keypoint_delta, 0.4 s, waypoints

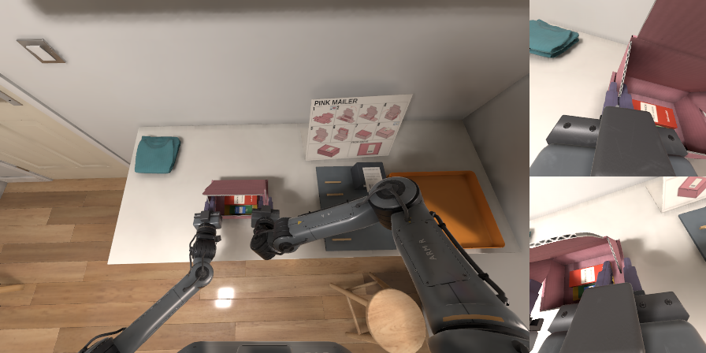R 3 775 200, 2 61 80, 100 4 -5, 23. L -218 813 217, -5 33 94, 100 -5 7, 6. Base. Head 0 69. Camera 932, 0 93 36, 100 0 0

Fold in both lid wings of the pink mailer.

R563449482451523469491491515 L501500500493502498505501499
